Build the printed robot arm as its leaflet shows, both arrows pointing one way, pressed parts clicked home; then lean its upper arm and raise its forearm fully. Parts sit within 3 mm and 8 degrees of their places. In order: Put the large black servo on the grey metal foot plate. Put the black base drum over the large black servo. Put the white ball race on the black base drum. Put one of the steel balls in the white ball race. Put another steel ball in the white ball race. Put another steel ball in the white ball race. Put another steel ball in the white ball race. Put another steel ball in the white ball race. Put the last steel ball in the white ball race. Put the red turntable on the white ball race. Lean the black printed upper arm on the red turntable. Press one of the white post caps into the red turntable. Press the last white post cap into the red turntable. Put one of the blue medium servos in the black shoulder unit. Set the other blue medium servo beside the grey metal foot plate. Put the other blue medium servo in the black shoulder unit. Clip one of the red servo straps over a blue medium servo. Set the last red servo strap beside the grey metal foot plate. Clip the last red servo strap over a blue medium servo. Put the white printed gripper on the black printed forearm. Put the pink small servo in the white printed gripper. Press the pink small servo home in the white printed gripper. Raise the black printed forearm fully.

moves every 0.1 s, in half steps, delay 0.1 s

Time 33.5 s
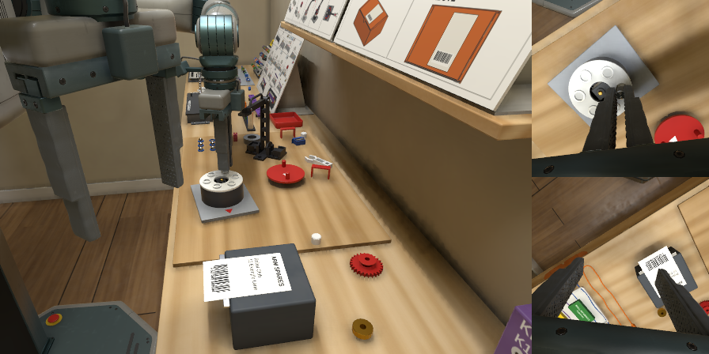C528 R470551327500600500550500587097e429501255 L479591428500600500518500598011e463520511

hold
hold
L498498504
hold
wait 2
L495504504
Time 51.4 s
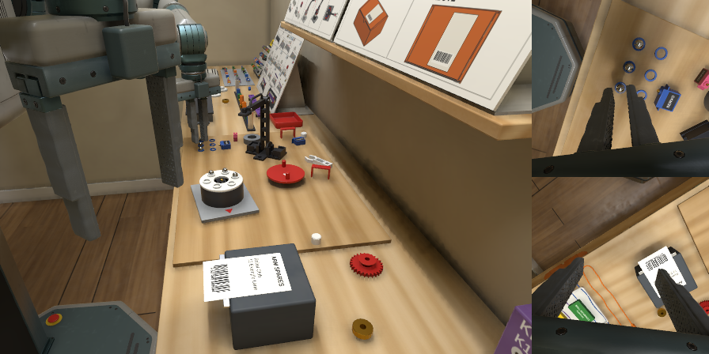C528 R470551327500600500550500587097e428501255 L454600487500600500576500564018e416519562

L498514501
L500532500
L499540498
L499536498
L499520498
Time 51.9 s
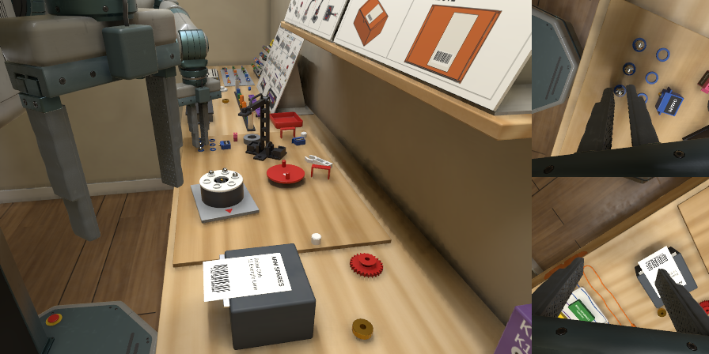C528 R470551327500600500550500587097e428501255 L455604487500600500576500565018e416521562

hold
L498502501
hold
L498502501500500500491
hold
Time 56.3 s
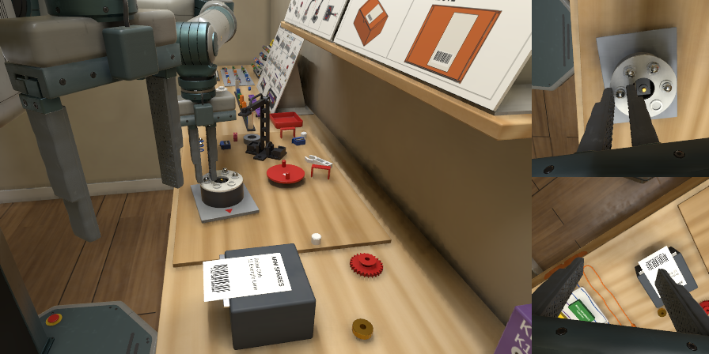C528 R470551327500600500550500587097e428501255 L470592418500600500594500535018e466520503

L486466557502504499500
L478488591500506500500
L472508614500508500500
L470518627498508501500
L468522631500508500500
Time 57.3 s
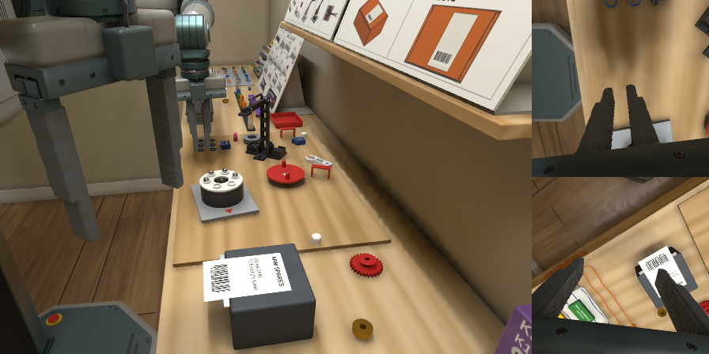C528 R470551327500600500550500587097e428501255 L461593461500600500597500526018e444518541

L468524631500508500500
L470522630501508502500
L471522626503508500500
L474518605503508500500
L479514579
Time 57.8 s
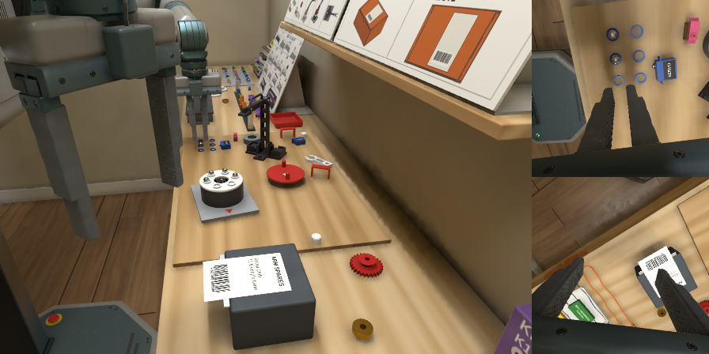C528 R470551327500600500550500587097e428501255 L455598488500600500598500520018e418518561

L487508546500504500500
L494504521
hold
hold
hold
hold
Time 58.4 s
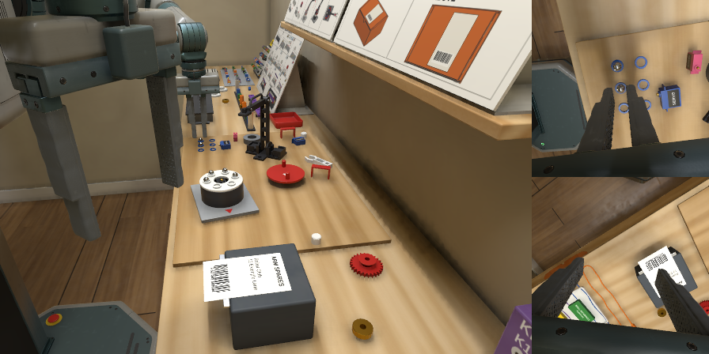C528 R470551327500600500550500587097e428501255 L453600496500600500598500517018e408517567

hold
hold
L499498498
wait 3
L499516498
L499532498
L499540498
L500534500
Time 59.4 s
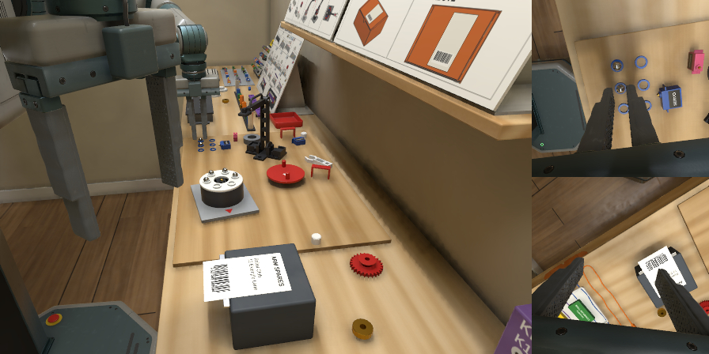C528 R470551327500600500550500587097e428501255 L453602495500600500598500517018e408519566

L498520501e505506496
Le503496500
hold
hold
hold
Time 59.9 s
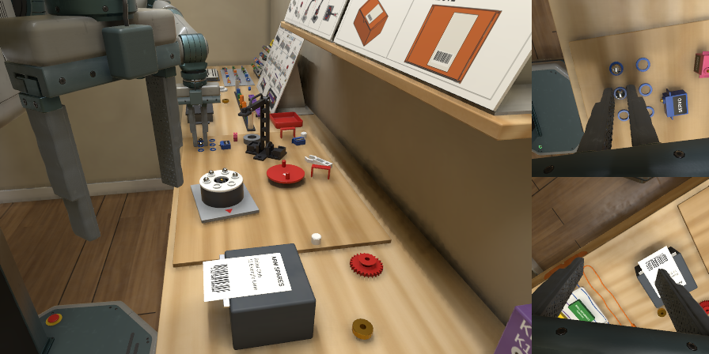C528 R470551327500600500550500587097e428501255 L453607495500600500598500517018e409520566

L498502501500498500491
hold
L497502500
hold
L497502500500500500497
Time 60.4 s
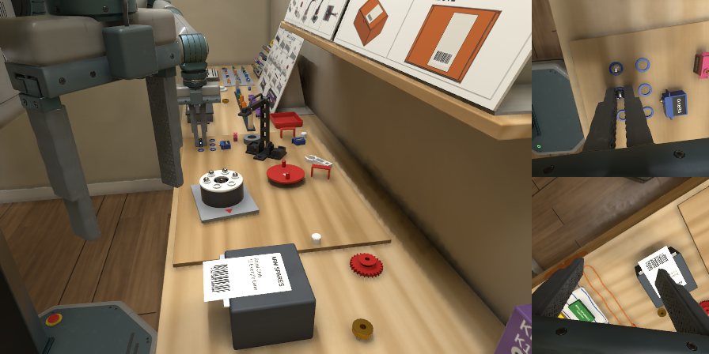C528 R470551327500600500550500587097e429501255 L453607495500600500598500518011e409520566

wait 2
L499482496
L502464485
L515452450
L526452414500498500500
L535458385500496500500
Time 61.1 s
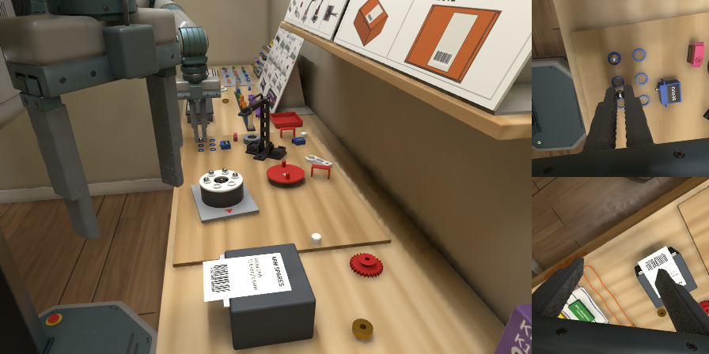C528 R470551328500600500550500587097e429501255 L454601491500600500598500518011e411518565

L540462372500494500500
L543466370500494500500e627496403
L543468370500492500500e621492398
L544470371500492500500
L547474371499490498500
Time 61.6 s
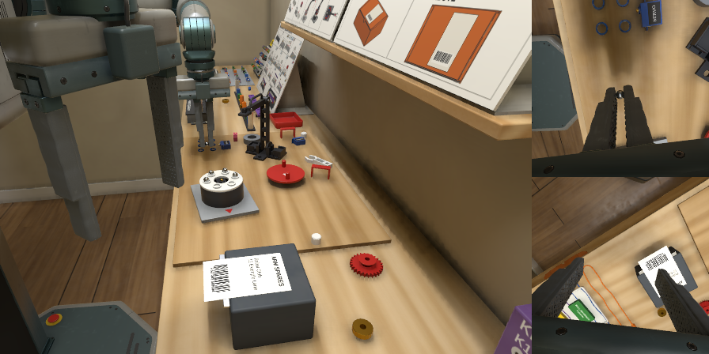C528 R470551327500600500550500587097e429501255 L464594464500600500597500523011e437518547

L550476372499490498500
L550478372499490498500
L551478373500490500500
L551480373500490500500e570488373
L551480373499490498500
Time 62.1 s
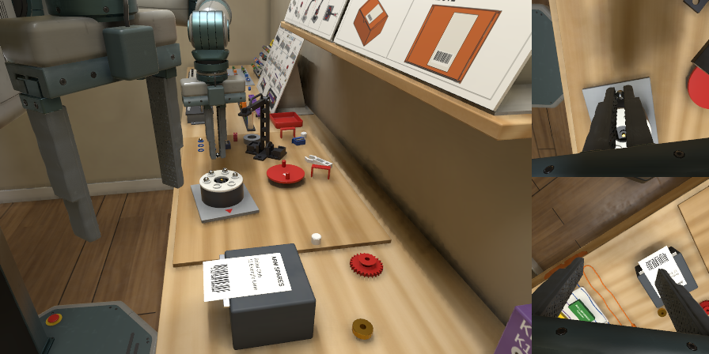C528 R470551327500600500550500587097e428501255 L475589437499600501595500530011e457517522

L549484380499490498500
L536502408499492498500
L524520442
L510526475
hold
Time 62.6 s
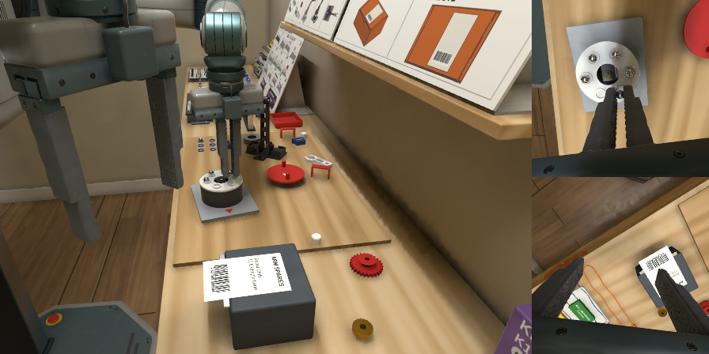C528 R470551327500600500550500587097e429501255 L483589416499600501593500536011e467516499

hold
hold
L498498501499500498500
hold
L497502503
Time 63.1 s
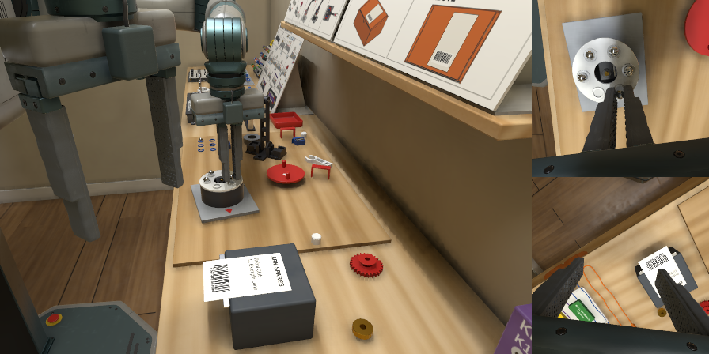C528 R470551327500600500550500587097e429501255 L484591415500600500593500536011e467518498

L497508503499500498500
L496512501
L497512503
hold
L498504501500500500507
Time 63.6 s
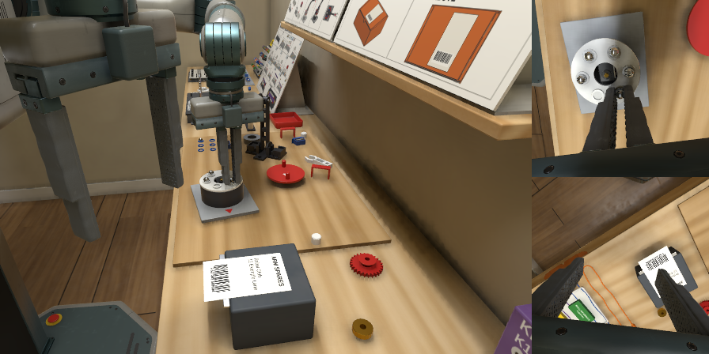C528 R470551327500600500550500587097e429501255 L484593415501600500593500536011e467519499

hold
hold
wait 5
L497496503
hold
hold
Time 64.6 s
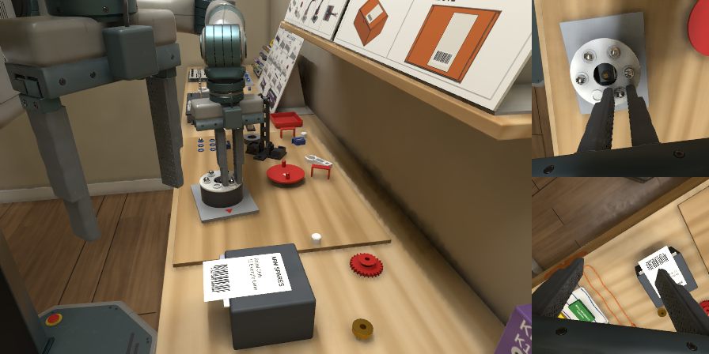C528 R470551327500600500550500587097e429501255 L484593415500600500593500536018e467520499

L497498503
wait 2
L498480501
L495462507
L488454529503496500500
L476464558504494502500
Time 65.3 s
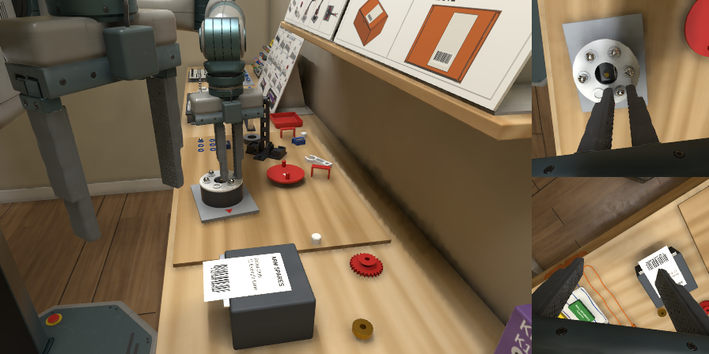C528 R470551327500600500550500587097e429501255 L483590416501600500593500536018e467518499

L465486591507490505500
L458504616508488506500
L453516629511486506500e458500598
L451520630511486506500e454500593
L450520628511486506500e448498596
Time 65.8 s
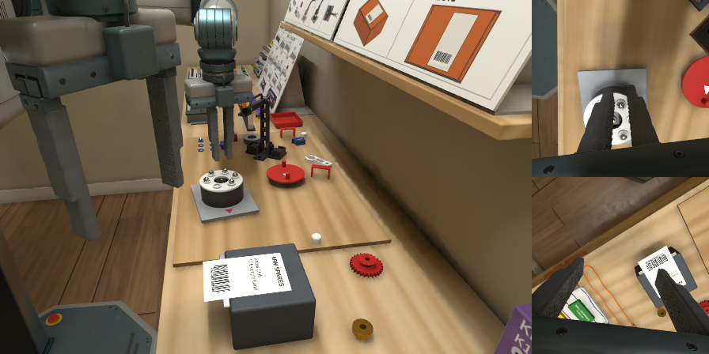C528 R470551327500600500550500587097e429501255 L476588437497600505590500543018e462516514

L451520630511486506500
L451520630511486506500
L451518630511486509500
L450520631511486509500
L450520631512486508500
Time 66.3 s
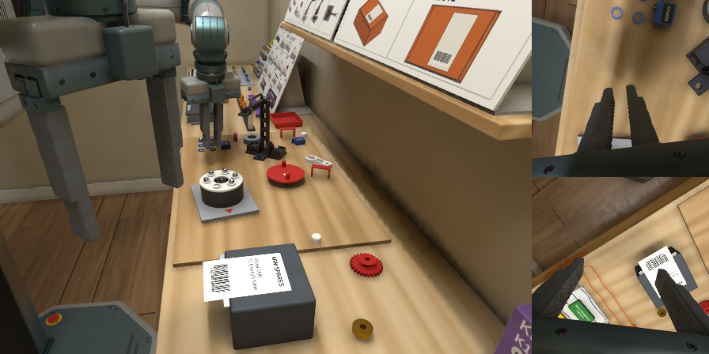C528 R470551327500600500550500587097e428501255 L466593464492599512585501552018e449516535

L451520630511486506500
L450518628511486506500e415496579
L450518628511486506500e413496573
L453518623511486506500e416492565
L459516605510488505500
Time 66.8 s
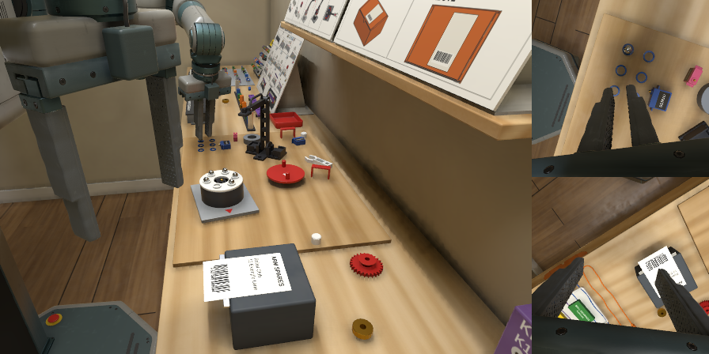C528 R470551327500600500550500587097e428501255 L456597492486597518579501561018e431516553

L469512580507492505500
L481506545
L491502521
hold
hold
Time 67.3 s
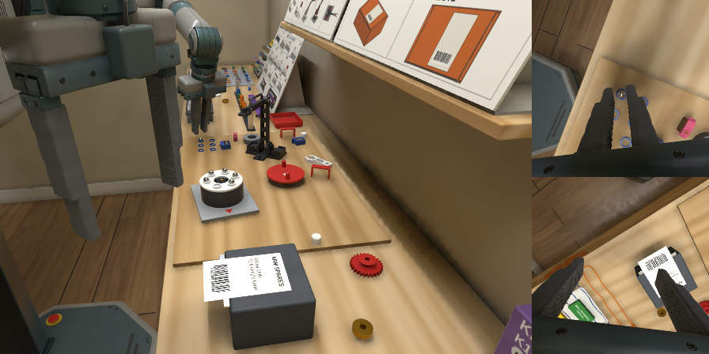C528 R470551327500600500550500587097e428501255 L451600505482596520576501564018e419516561

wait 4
L499498498
hold
hold
hold
L497516503
L494532505502500499500
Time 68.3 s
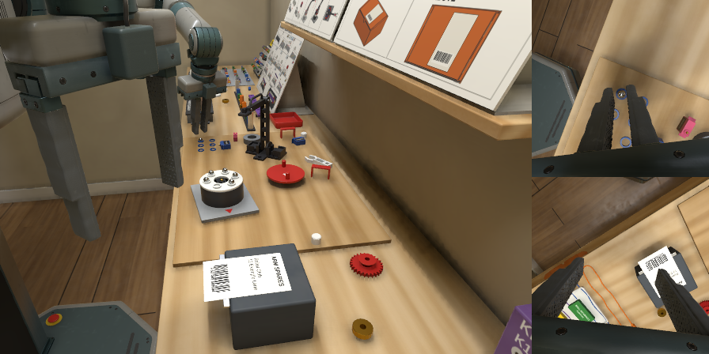C528 R470551327500600500550500587097e428501255 L451599504482596521576500564018e419516561

L492540507
L494532508
L494520505
hold
hold
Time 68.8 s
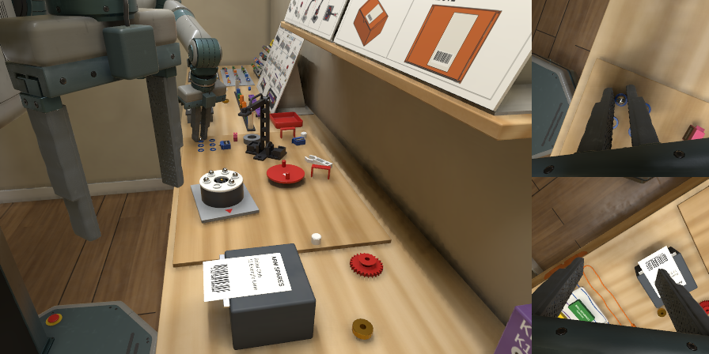C528 R470551327500600500550500587097e428501255 L450606506482596521576500564018e419519561

L498500501500500500497
L498500501500500500491
L497502503
hold
hold
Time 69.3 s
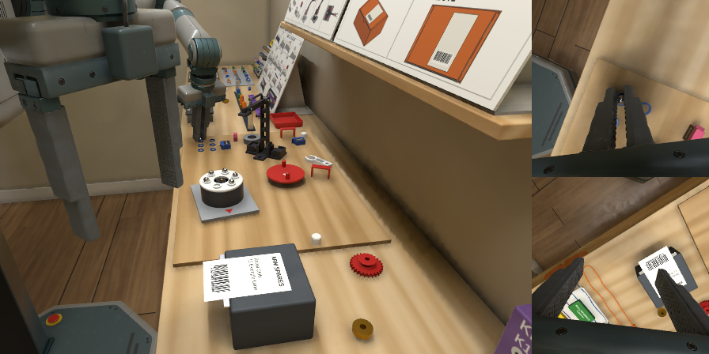C528 R470551327500600500550500587097e428501255 L450606506483596521576500564011e419519561

L497486497500500500497
L502468487499500498500
L512458455497504497500
L521460421495508497500
L527466391492512497500e582494445
L531470377490512495500e591494431
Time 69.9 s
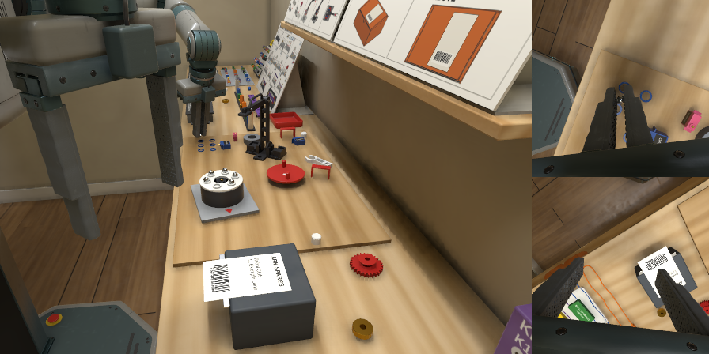C528 R470551328500600500550500587097e428501255 L452600500484597520578500563011e422517559

L531472375490512495500
L530472373490512495500
L531474375490512495500
L531474375490512495500
L531474375490512495500
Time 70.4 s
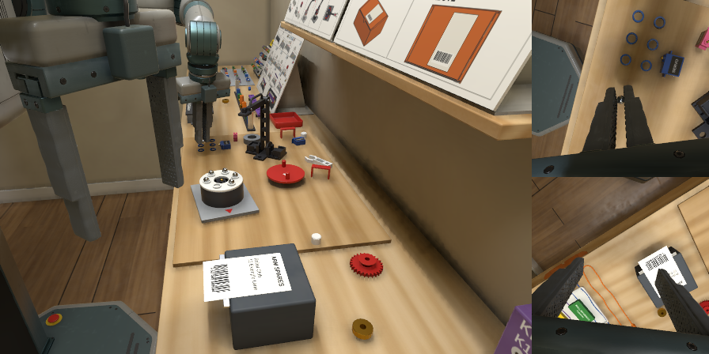C528 R470551327500600500550500587097e428501255 L459595473489598515583501556011e441517543

L530472373490512495500e572494409
L530472373489512494500e566490405
L531474375489514494500
L531478375489514494500
L534484375489514494500
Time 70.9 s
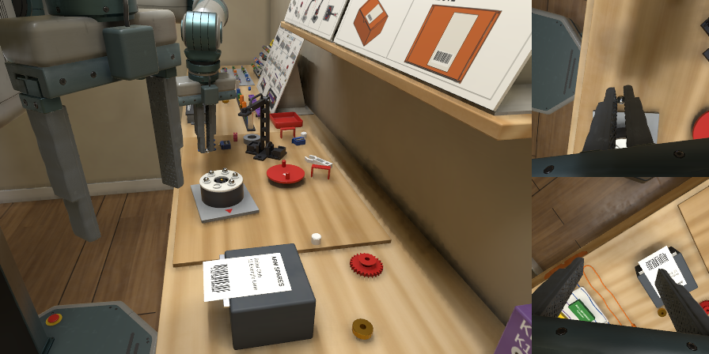C528 R470551327500600500550500587097e428501255 L466589446494599510588501548011e457515523

L536496376488514492500
L537508381488516492500
L531516402489514494500
L524516427490510495500
L513512460495506497500
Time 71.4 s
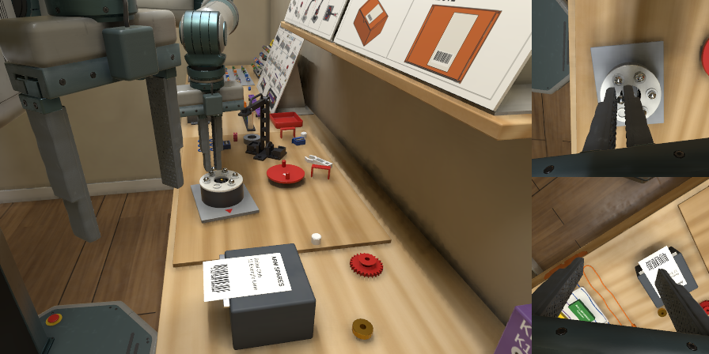C528 R470551327500600500550500587097e428501255 L474589420499600503593500538011e466517503

hold
L500500497
L498498501499500498500
hold
L498498501499500498500
hold
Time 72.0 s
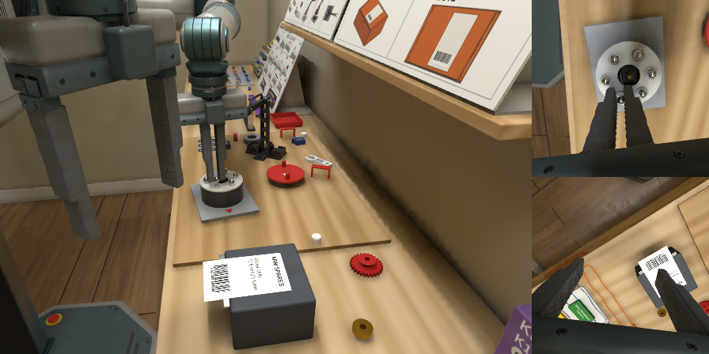C528 R470551327500600500550500587097e428501255 L476590415500600500594500535011e467519499

L498502501
L497506503
L497510503499500498500
L497512503
L498510501
hold
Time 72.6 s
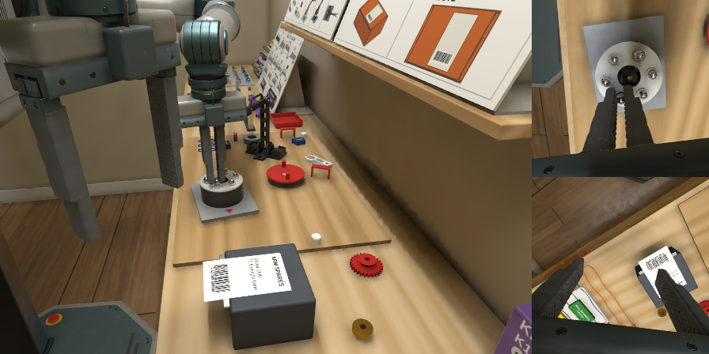C528 R470551327500600500550500587097e428501255 L476592415501600500594499535011e467520499

L497502500500500500507
hold
hold
L497498503
hold
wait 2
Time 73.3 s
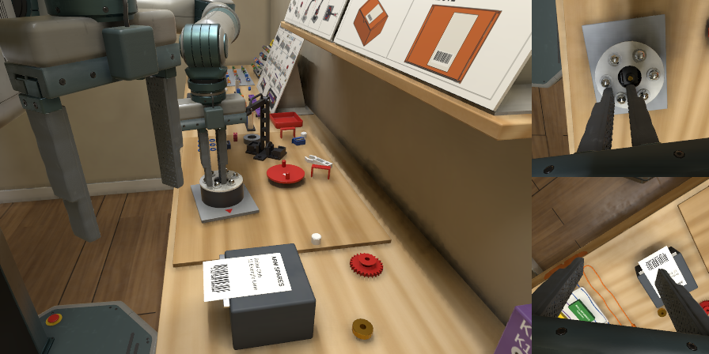C528 R470551327500600500550500587097e428501255 L476593415501600500594499535018e467521499

hold
hold
L498498504
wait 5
L498500501500500500491
hold
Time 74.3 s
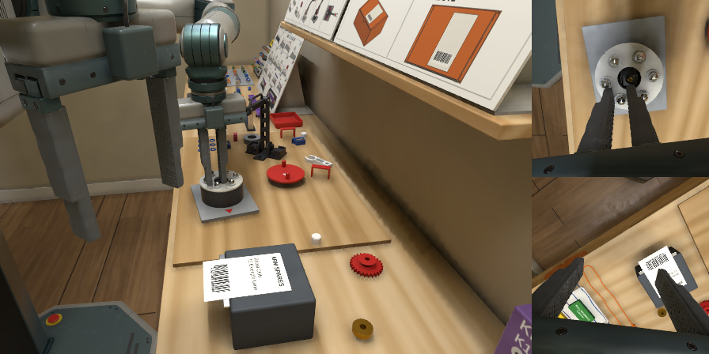C528 R470551327500600500550500587097e428501255 L476593415501600500594499535018e467521500

hold
hold
L497500500500500500497
L493500501
L490500501e502494499
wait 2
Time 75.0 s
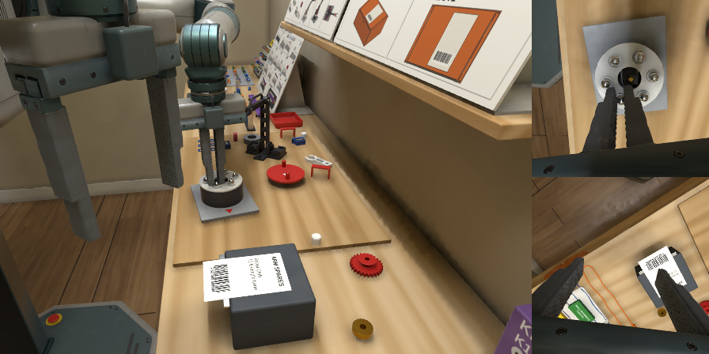C528 R470551327500600500550500587097e428501255 L475593415501600500594499535011e467521499

hold
hold
L503498500
L507498499
L508498501
hold
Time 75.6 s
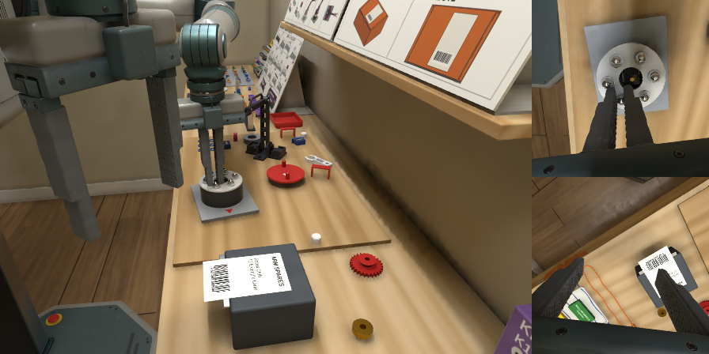C528 R470551327500600500550500587097e429501255 L475593415501600500594500535011e467520499

L501500502
hold
L496498501
hold
hold
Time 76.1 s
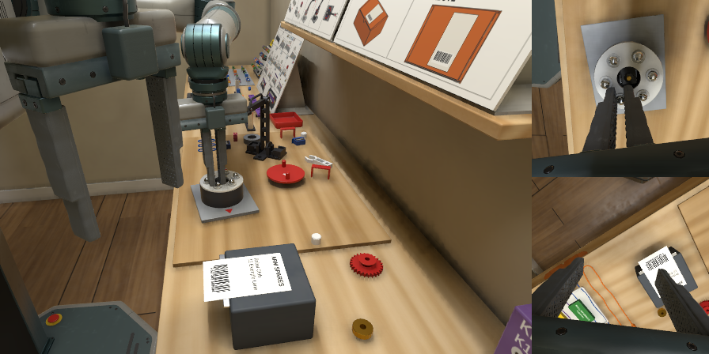C528 R470551327500600500550500587097e429501255 L476593415501600500594499535011e467520499

L497498503500500500507
hold
hold
hold
hold
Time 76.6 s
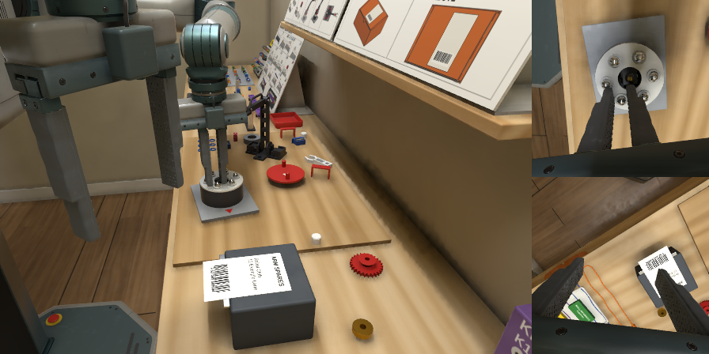C528 R470551327500600500550500587097e429501255 L476593415501600500594500535018e467520499

L498480501
L501462504500502500500
L525460523506512500500
L553474546511522501500
L581492565517532501500
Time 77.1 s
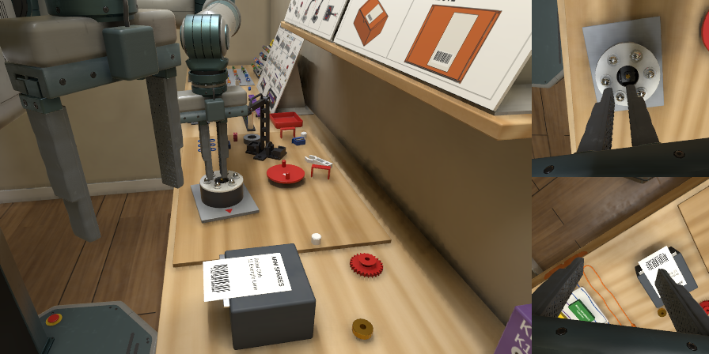C528 R470551327500600500550500587097e429501255 L477589416501600501594499533018e467517500

L594504577520536501540
L599514581523540502540
L599520581524540500540
L598524576524540500540
L596528573523538502540e506498479
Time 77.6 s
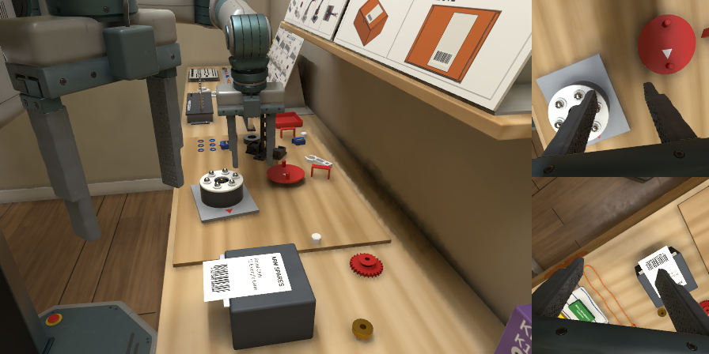C528 R470551327500600500550500587097e429501255 L496590431500599515600498508063e467513500

L581528560518532500514e506500479
L562524547514526498500e506498482
L535514528509516498500e504504486
Le502504493
hold
